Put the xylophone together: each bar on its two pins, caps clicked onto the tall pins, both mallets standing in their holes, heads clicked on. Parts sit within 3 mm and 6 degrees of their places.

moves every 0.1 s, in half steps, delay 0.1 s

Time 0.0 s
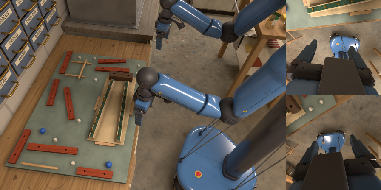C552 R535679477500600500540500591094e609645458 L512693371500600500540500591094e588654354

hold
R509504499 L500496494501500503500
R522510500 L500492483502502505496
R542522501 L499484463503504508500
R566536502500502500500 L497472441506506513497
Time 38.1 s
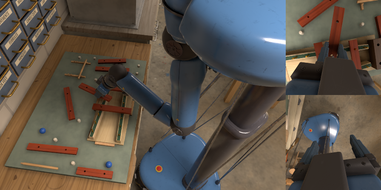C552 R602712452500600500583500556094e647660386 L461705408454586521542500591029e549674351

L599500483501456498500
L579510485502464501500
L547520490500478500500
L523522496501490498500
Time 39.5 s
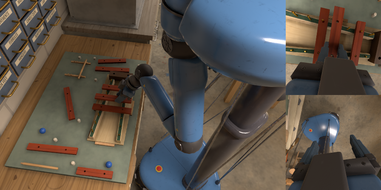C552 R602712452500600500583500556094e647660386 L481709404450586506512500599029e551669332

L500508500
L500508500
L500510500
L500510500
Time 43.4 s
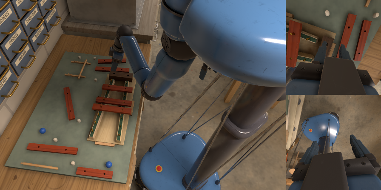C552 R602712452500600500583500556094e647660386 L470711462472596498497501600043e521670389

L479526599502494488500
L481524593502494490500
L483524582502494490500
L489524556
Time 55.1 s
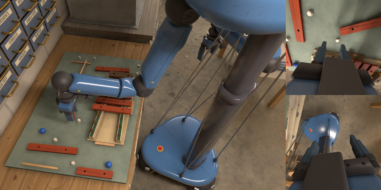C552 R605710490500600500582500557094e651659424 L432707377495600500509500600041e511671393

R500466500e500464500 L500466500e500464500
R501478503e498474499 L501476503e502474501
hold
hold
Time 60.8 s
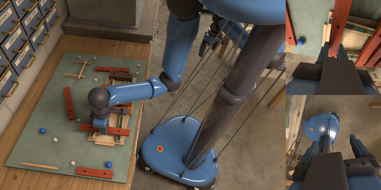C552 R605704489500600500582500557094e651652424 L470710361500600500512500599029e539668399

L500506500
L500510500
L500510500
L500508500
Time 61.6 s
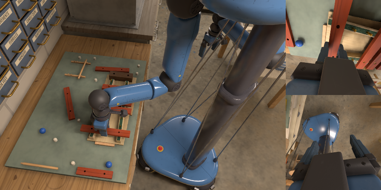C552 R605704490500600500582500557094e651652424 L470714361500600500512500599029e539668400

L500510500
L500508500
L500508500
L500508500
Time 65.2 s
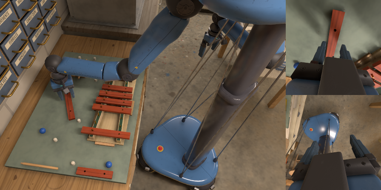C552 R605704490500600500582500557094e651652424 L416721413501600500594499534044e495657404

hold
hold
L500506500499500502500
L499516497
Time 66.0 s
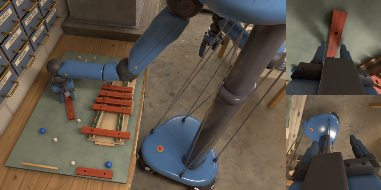C552 R605704490500600500582500557094e651652424 L416726412500600500594500534044e495657403

L500506500499500502460
L502502501500500500460
hold
L500498500500500500469
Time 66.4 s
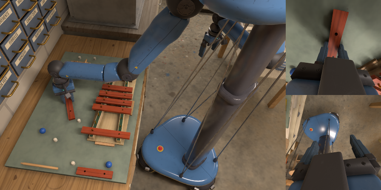C552 R605704490500600500582500557094e651652424 L416728412500600500594500534030e495657403

hold
L500496500
L501484498
L503468497500498500500
L518444486500488500500
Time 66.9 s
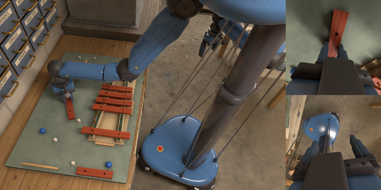C552 R605704490500600500582500557094e651652424 L416726412499600500594501534029e495657403

L538428474500478500500
L557432458500466500500
L573448445501456498500
L581464439501452498500
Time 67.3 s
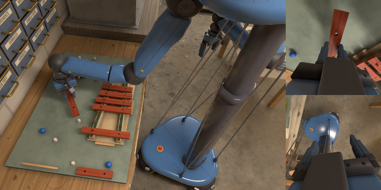C552 R605704490500600500582500557094e651652424 L423713406499600500587501548029e503661401

L585476436501448498500
L585486434501446498500
L588492433498448499500
L588492433498448499500
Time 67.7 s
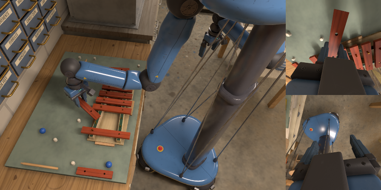C552 R605704489500600500582500557094e651652424 L441707392499600500563500578029e519666397

L587494435499446497500
L585500436501448498500
L576510442500454500500
L552518460498468499500
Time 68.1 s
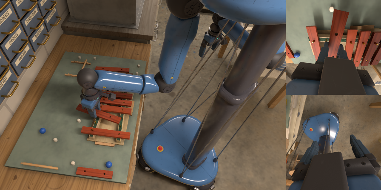C552 R605704490500600500582500557094e651652424 L460706378500600500528500596029e535668398

L528522479498482499500
L512518492
L503510499
hold
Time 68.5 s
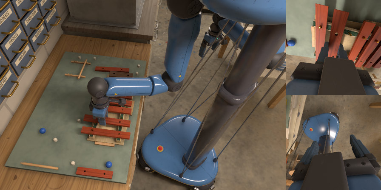C552 R605704490500600500582500557094e651652424 L468710372500600500512501599029e541668400

hold
hold
L501502498500498500500
L501506498
L501508498
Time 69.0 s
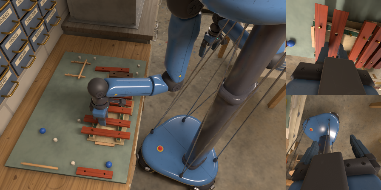C552 R605704489500600500582500557094e651652424 L468710372500600499512501599029e541668400

L500508500
L500510500
L500510500
L500508500
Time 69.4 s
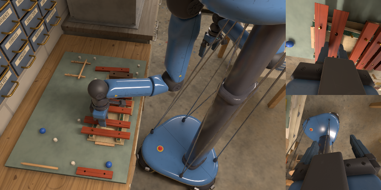C552 R605704490500600500582500557094e651652424 L468712372500600499512501599029e542668400

L500508500
L502510501
L502510501
L500508500
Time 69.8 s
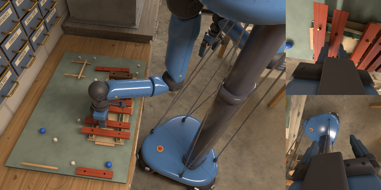C552 R605704490500600500582500557094e651652424 L468715372500600499512501599029e542668401

L498508499
L500510500
L500510500
L500506500
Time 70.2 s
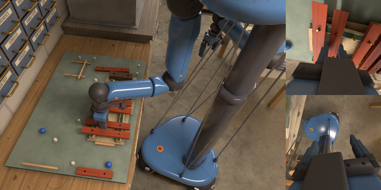C552 R605704490500600500582500557094e651652424 L468717372500600499512501599029e542668401

hold
hold
L500500500500498500510
L500500500500498500505
hold
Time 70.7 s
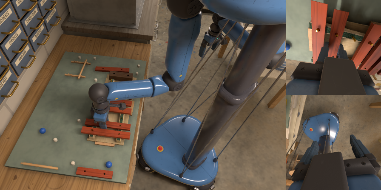C552 R605704490500600500582500557094e651652424 L468718372500600499511501599029e542668401

hold
hold
hold
L500492500
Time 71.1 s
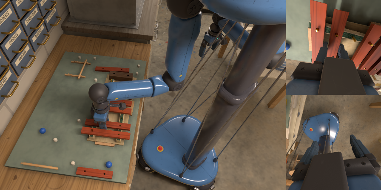C552 R605704490500600500582500557094e651652424 L468718372500600499511501599034e542668401

L500478500
L499464515
L497460542
L495468569
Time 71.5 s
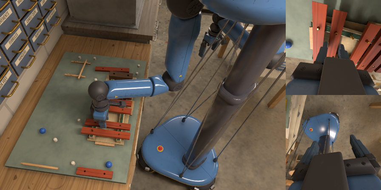C552 R605704489500600500582500557094e651652424 L468713373500600499511501599034e542668400

L493482590500498500500
L493492602502496501503
L490498608
L490502608503498499504
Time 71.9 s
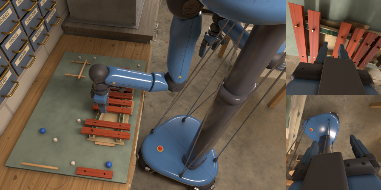C552 R605704490500600500582500557094e651652424 L467708392500600499509501600034e544668399

L490502608503496499500
L489502607502496501505
L490502608
L490500608503498499500
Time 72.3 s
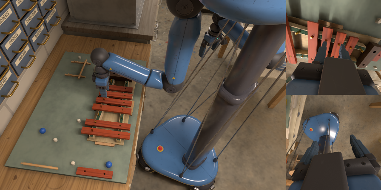C552 R605704489500600500582500557094e651652424 L465709415500600499507501600039e540668398

L490500608
L490502608502496501503
L490504608
L489506607
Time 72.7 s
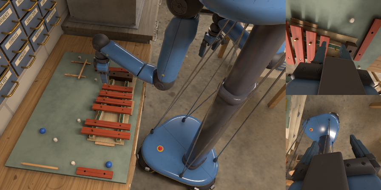C552 R605704490500600500582500557094e651652424 L463709439500600499505501600042e531668402

L489512605503498499500
L491524602503496499500
L491538591
L493542568502498501503
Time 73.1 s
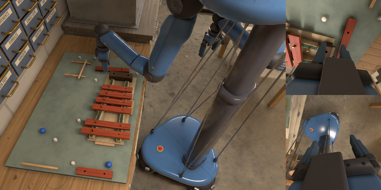C552 R605704490500600500582500557094e651652424 L461712461500600500503500600042e522666411

L497538535
L499528513
hold
hold
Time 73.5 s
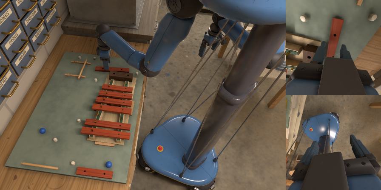C552 R605704490500600500582500557094e651652424 L460720471500600500502500600045e518664416

hold
hold
hold
hold
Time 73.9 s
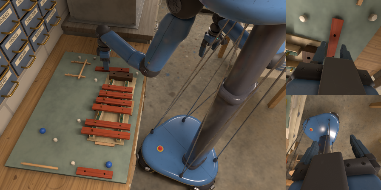C552 R605704489500600500582500557094e651652424 L460720471500600500502500600045e518664416

L498508499
L496516499
L496524499498502499500
L497528501
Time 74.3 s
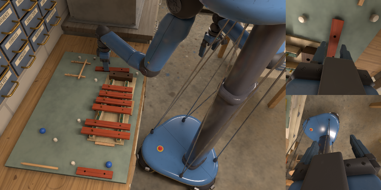C552 R605704490500600500582500557094e651652424 L460722471500600500502500600045e518664416

L499524502500500500500
L500516500
L501508498
hold
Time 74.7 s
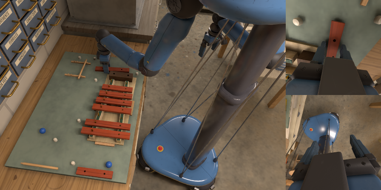C552 R605704490500600500582500557094e651652424 L459728471501600500503500600045e518664417

hold
L500498500500500500460
L500500500500500500460
L500500500500500500460
hold
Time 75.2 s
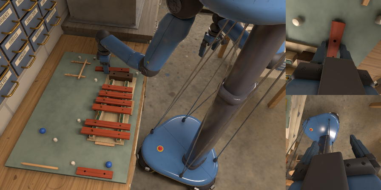C552 R605704490500600500582500557094e651652424 L459728471500600500503500600043e518664417

L500498500500500500465
hold
L500496500
L500484500
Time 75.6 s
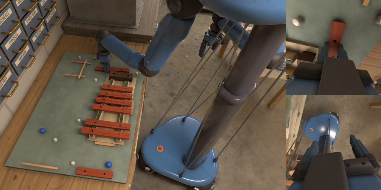C552 R605704490500600500582500557094e651652424 L459728471500600500503500600029e518664417

L501466498
L501438485
L501418470
L504418446500502500500
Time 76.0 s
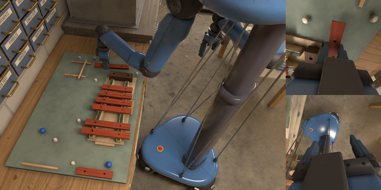C552 R605704490500600500582500557094e651652424 L459718469500600500503500600029e518664416

L506430423
L509454405498504499500
L509474394
L508490390498504499500
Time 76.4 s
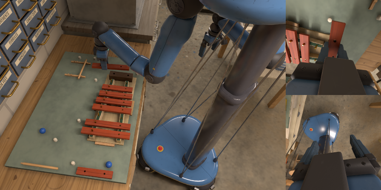C552 R605704490500600500582500557094e651652424 L461705451500600500505500600029e523666409

L508500390
L508506390498502499500
L508508390498504499500
L508508390
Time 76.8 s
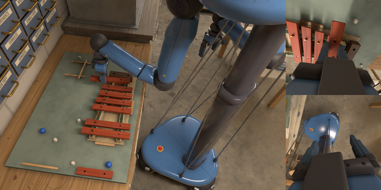C552 R605704490500600500582500557094e651652424 L463705424500600500508500600029e535668399

L508510390498504499500
L508510390
L508508390498504499500
L509508394
